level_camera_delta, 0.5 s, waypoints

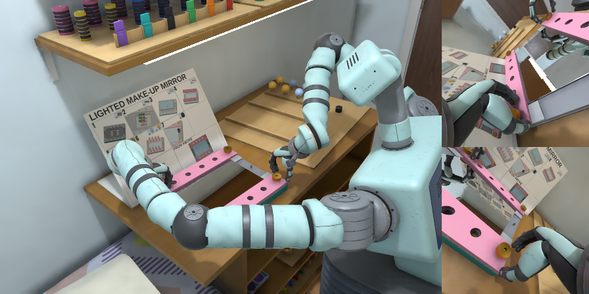R 149 708 893, 0 100 0, -58 0 82, 42, tips 13 12 104, 17 67 105, 4 66 105. L -204 707 836, 0 100 0, -47 0 -88, 42, tips 12 -12 104, 18 -66 105, 3 -67 105. Base. Camera 754, -3 56 83, 100 5 0

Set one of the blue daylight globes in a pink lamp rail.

R501462500t500500500i500500500m500500500 L500463499t500500500i500500500m500500500 B500500500
